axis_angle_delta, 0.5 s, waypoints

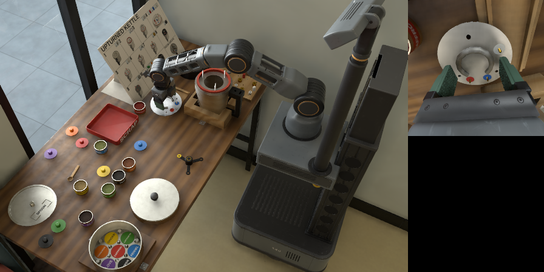R 637 91 38, -1 -13 -99, -11 -99 13, 80. Base. Camera -59 1211 1420, 26 -57 -78, -91 -42 0

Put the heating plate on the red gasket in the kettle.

position: 0.0 0.0 -1.2; rotation: 0.14 -0.98 0.14 0.1
base: 0.1 0.0 0.0
